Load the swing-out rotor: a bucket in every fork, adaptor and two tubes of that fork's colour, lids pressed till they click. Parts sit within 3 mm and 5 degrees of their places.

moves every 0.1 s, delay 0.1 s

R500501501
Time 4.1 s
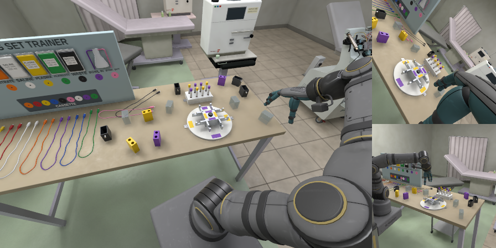C548 R579587345500600500453500588081t513490603i518589604m503590605e549554261

B502497498
B507489493
B513478487
B520467480
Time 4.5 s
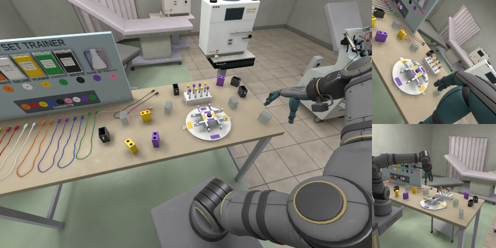C549 R580589345500600500454500589081t513490603i518589604m503590605e549556262

B525458475
B530450470
R500502501 B532445467
B533442466
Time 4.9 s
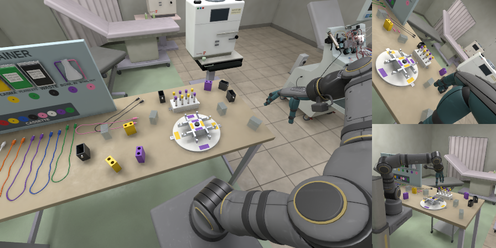C549 R586588349500600500457500590081t513490603i518589604m503590605e552554266

B533442466
R500501500 B532445467
B530450469
B526457474
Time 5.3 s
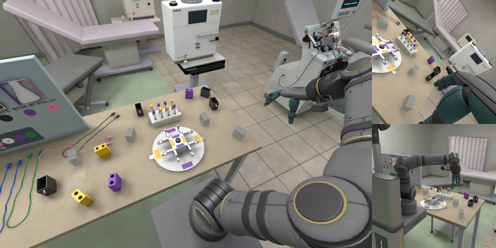C549 R584588345500600500457500590081t513490603i518589604m503590605e550555262

B521466479
B514476486
B507487492
hold
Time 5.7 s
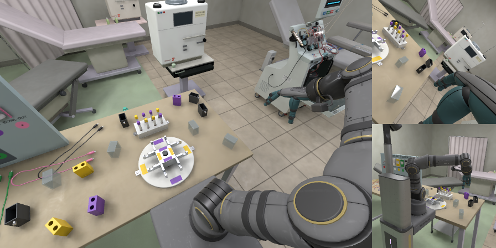C550 R578591340500600500454500589081t513490603i518589604m503590605e547558256

hold
hold
hold
R499502503500501500500
R496503511500504500500
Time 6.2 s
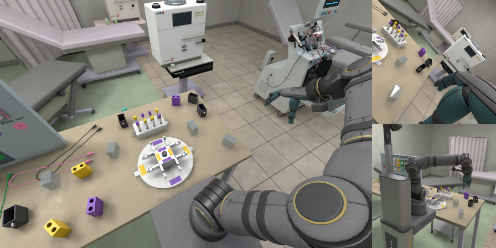C549 R578591340500600500453500588081t513490603i518589604m503590605e547558256

R491506524500509500500
R485512542500517500500
R479518556500523500500
R474526564500528500500
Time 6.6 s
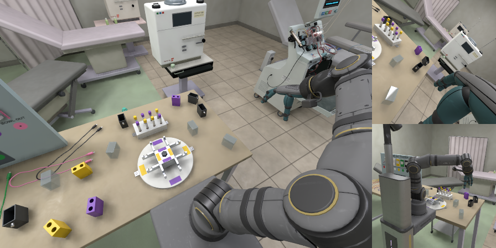C549 R575593348500600500464500593081t513490603i518589604m503590605e543555262

R472530566500529500500
R473532559501527500500
R475530551501524500500e454491547
R477528544501522499500e441496552
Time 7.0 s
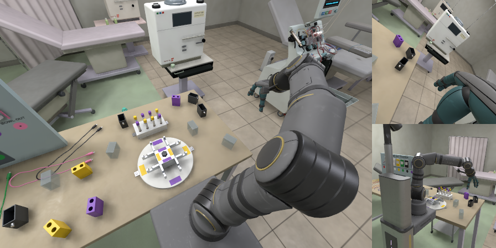C549 R566602368499600499494501600081t513490603i518589604m503590605e532550275

R475531546501524499500
R472538551501528499500
R468545554500531500500
R464549554500533500500
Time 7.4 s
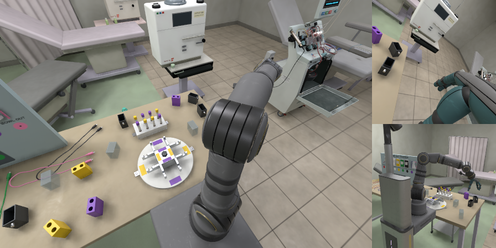C549 R559610381500600500517500599081t513490603i518589604m503590605e516551289

R461551552500533500500
R458552550501534499500
R455552547501535499500
R453552545501536499500
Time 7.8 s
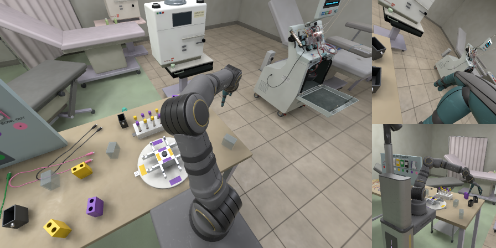C549 R545627399500600499555501583081t513490603i518589604m503590605e491570312

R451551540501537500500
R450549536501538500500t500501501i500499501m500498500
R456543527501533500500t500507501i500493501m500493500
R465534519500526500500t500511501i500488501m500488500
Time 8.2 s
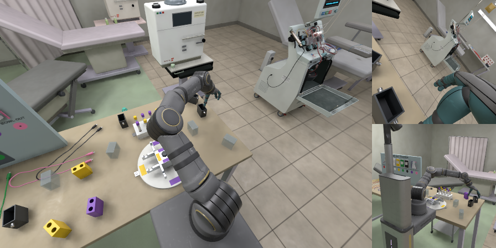C549 R532641411500600500581500559081t513490603i518589604m503589605e483588321

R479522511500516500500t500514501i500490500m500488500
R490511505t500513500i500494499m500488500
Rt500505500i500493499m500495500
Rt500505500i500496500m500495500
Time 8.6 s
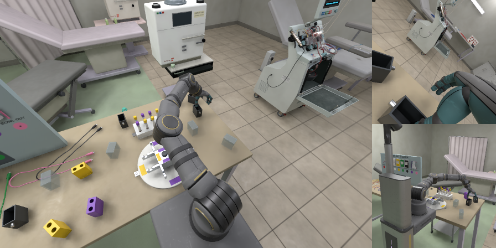C549 R523649416500600499592500538060t513504605i518576606m503576605e484600327

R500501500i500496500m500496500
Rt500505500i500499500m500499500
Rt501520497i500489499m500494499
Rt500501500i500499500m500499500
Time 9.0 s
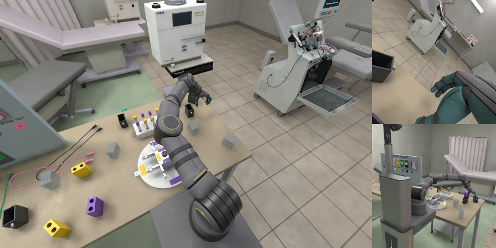C549 R522650416500600500593500538049t513509605i518571606m504571605e484600327

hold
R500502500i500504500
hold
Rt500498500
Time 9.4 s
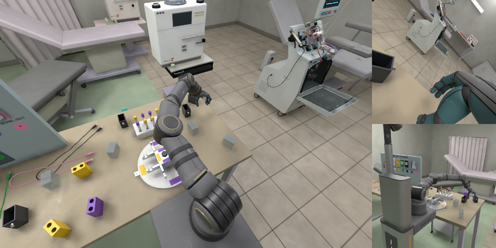C549 R522650416500600500593500538047t513511605i518569605m504570605e484601327

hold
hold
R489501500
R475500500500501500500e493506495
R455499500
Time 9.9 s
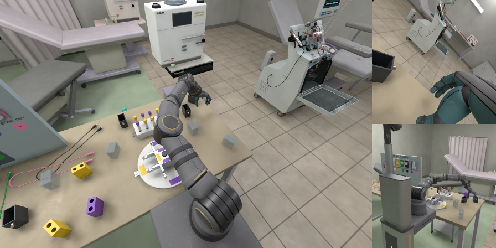C549 R521650416500600500592500538048t513509605i518569605m504570605e483601326

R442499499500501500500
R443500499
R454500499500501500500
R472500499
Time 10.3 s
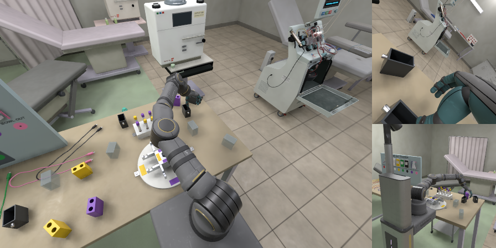C549 R506649416500600500593500537048t513509605i518569605m504570605e480603325

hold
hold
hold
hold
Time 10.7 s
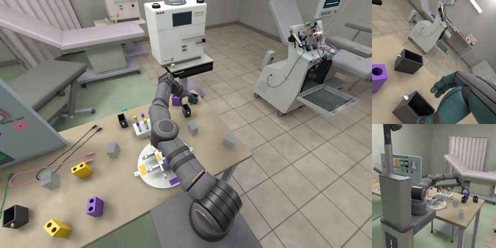C549 R499649416500600500593500536048t513509605i518569605m504570605e480604325

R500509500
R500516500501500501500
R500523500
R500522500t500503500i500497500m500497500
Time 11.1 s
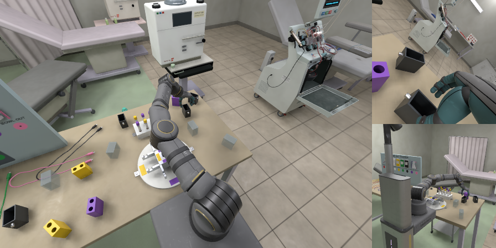C549 R499653416500600500593500536048t513509605i518569605m504570605e480605325

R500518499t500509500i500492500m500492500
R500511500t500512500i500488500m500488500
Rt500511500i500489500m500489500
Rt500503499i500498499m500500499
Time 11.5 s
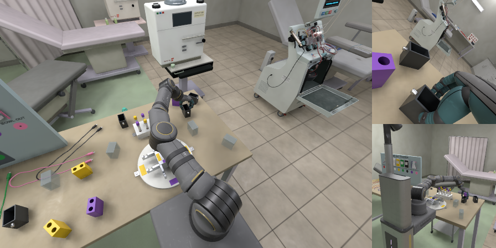C549 R499657416500600501593500536033t513516605i518562605m504562606e479607325

Rt501509498i500497499m500500499
Rt501516496i500493498m500498498
hold
Rt501516496i500489498m500493499
R501495499
R501485499
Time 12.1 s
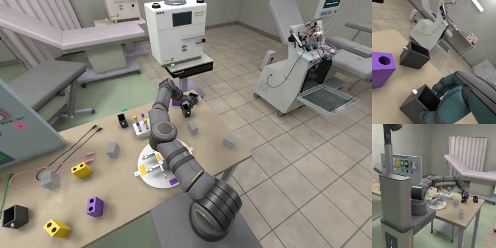C549 R499657416499600501593500536031t513518604i518562605m503562605e479607325

R500472492499500500500
R498460481499499499500e486478483
R496457466498499499500e475474468
R494460450497498499500
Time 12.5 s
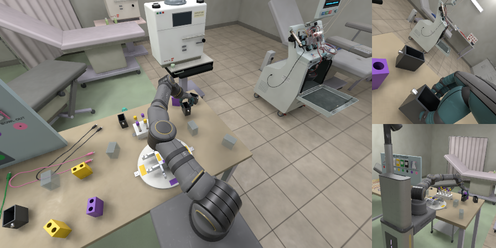C549 R499650413500600500593500537031t513518604i518561605m503562606e478603323

R493468437496497499500
R492477428495497498500
R492485424495497498500
R492491423495497498500e478484429
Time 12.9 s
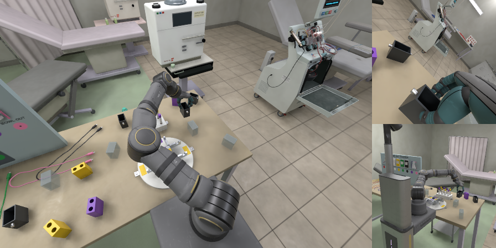C549 R496637393501600497592500540031t513518604i518561605m503562606e465592300

R492495423495497498500
R492498422495497497500
R492502423495497497500
R492506426495497497500
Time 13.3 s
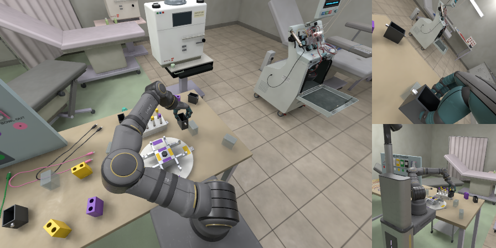C549 R494635368503600492590500543031t513518604i518561605m503562606e461588277

R493509436496497498500
R495511450496498498500
R497510467
hold
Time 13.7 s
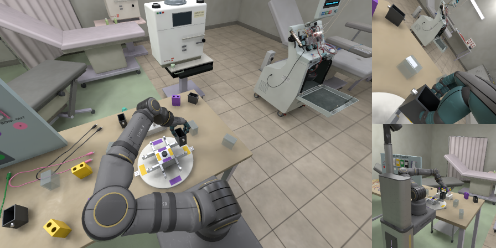C549 R492637348506599489589500546031t513518604i518561605m503562606e462588260

hold
hold
R500501500
hold
R500502500
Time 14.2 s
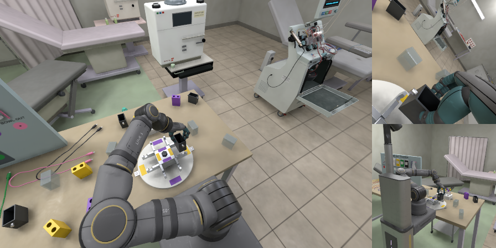C549 R491638345506599487589500546031t513518604i518561605m503562606e462589258

R500504501
R500507501499500499500
R500508502
R499508503
R499507503501500501500e497505500
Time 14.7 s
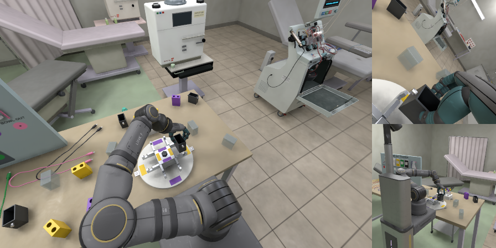C549 R491640345507599487589500546031t513518604i518561605m503562606e462589259

R500507501503500502500
R501509499505500503500
R502512496507500504500
R504516495509500504500
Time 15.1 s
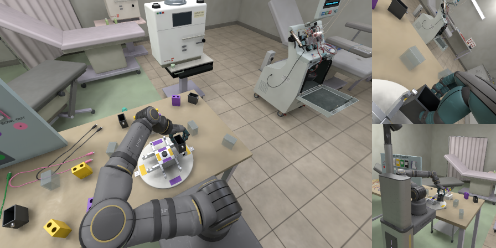C549 R491643346505599490589500546031t513518604i518561605m503562606e462591257

R504520494509500504500
R503522496
R502522498
R501520500
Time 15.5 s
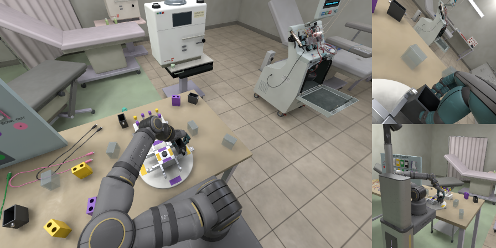C549 R492649344501600499589499546031t513518604i518561605m503562606e462594253

R500516500t502512498i499492499m500495499
R500511500t501504500i500497500m500498500
R500507500t500499500i500501500m500501500
Rt499499500i500501500m500502500
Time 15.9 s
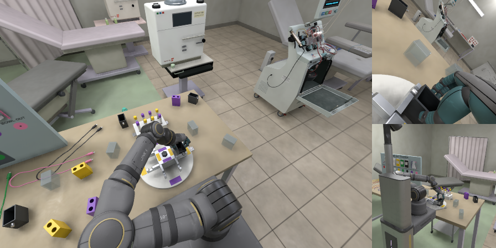C549 R492653344501600499589499546032t513517604i518561606m503562606e462594253

Rt500499500i500502500m500502500
Rt500498500i500502500m500503500
Rt500494500i500506500m500506500
Rt500493500i500507500m500506500
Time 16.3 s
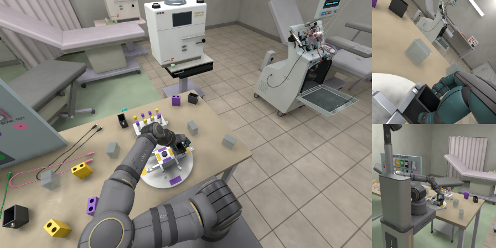C549 R492654344501600499589499546037t513515605i518564606m503565606e462595253

Ri500505500
Rt500497500
hold
R500495500
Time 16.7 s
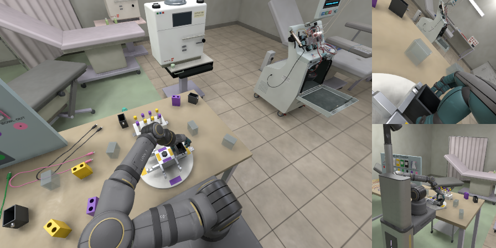C549 R492654344501600499589499546049t513509605i518570606m503570606e462595253

R500485500
R501477505501499500500
R502475514501498500500t500501500
R505479530502495501500
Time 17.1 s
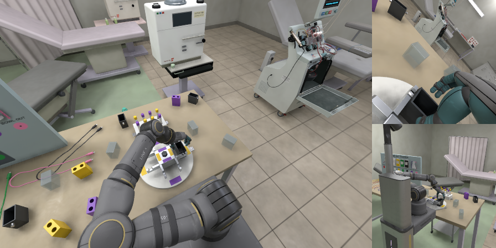C549 R492648345501600500589499547049t513509605i518570606m503570606e462593253

R507485550503493501500
R510490566504490502500
R512494576505488502500
R514498580506487502500
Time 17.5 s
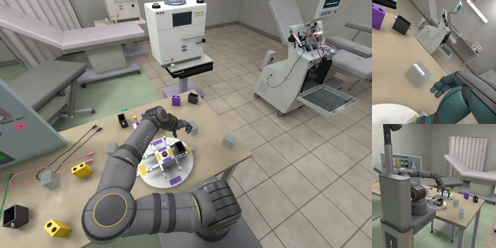C549 R494644363499600503584499555048t513509605i518570606m503570606e461588269

R515500582507486502500e509490568
R516502583507486503500e515492569
R517504582507486504500e521494569
R519505582507486504500
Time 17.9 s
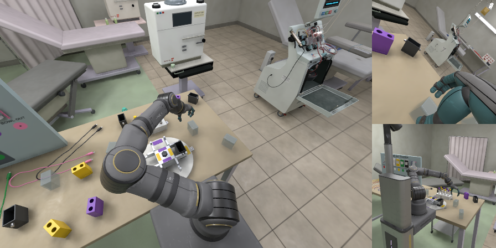C549 R498643386497600508576498565048t513509605i518570606m503570606e463585285

R520506582507485504500
R521506581507484504500
R522507581507484505500
R524508579507484505500
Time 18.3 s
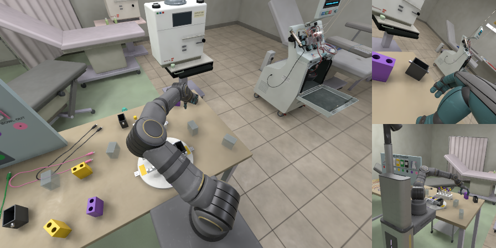C549 R504645412491599513564496576048t513509605i518570606m503570606e473585308

R525509578507484506500
R524509569506485506500
R520509554505488505500
R514508536504492504500
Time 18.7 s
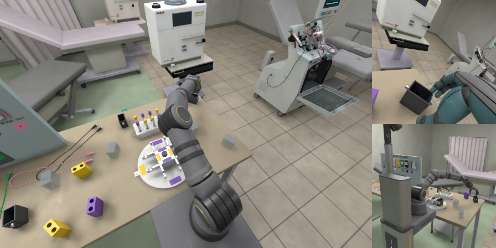C549 R511647436484597516551494586048t513509605i518570606m503570606e490590327

R507506519
hold
hold
hold
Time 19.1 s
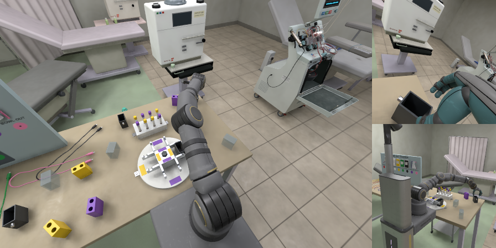C549 R514649443480596518547493588048t513509605i518570606m503570606e500596334

hold
R499510500500499500500
R499518499
R499524499
R500524499t500503500i500498500m500496500
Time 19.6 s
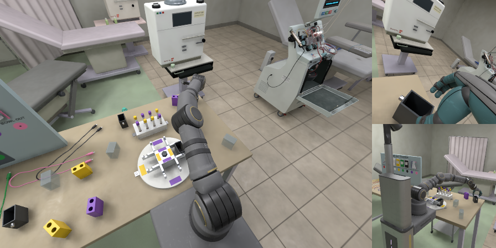C549 R514651443480596518546493589048t513509605i518570606m503570606e500597334

R500518499t500508500i500492500m500491500
R500512500t500512500i500488500m500487500
Rt500511500i500488500m500492500
R500503500t500501500i500494500m500500499
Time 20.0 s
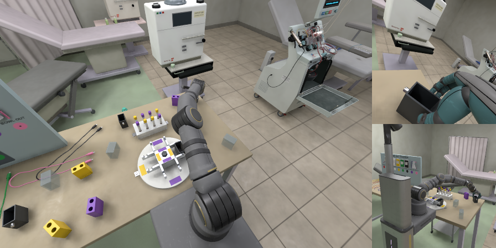C549 R514657443480596518546493589035t513515605i518563606m503563606e500598334

Rt500505499i499497499m500498499
Rt501512497i499493498m500495498
Rt501518496i499490497m500493498
Rt501516496i500489497
R501496499t501517496i500488497m501492498
R503487498500499500500e498493497
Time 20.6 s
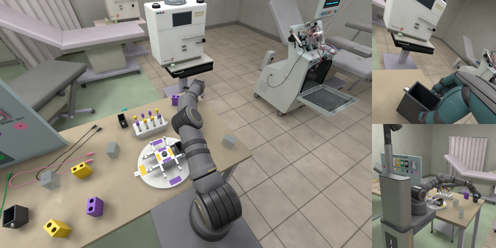C549 R513657443480596518546493589031t513517605i518561605m503561605e500599335

R513477493500494499500
R527470484500487498500
R543469473499480497500
R554470465499474496500
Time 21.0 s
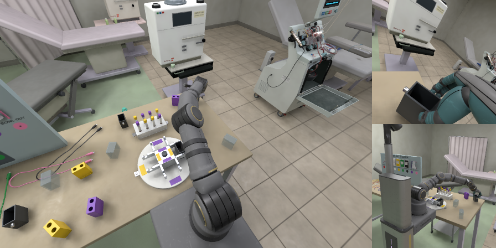C549 R517652441480597517541493591031t513517605i518560605m504560605e501594333

R560473460499470496500
R563475458499467495500
R564477457500466495500e549478488
R565479457500466495500
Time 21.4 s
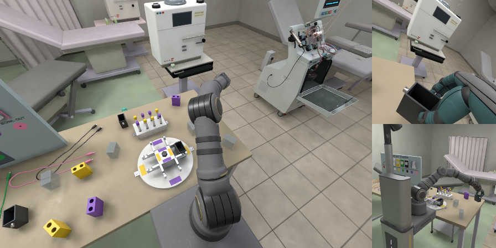C549 R535643429480598509512493599031t513517605i518560605m504560605e515579329

R566481457501467495500
R566484457501467496500
R559487461501471496500
R547492468500477497500
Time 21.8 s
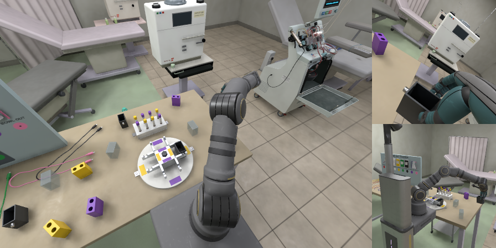C549 R556636415483599503475492597031t513517605i518560605m504560605e530576326

R531496478500484498500
R517499488
hold
hold
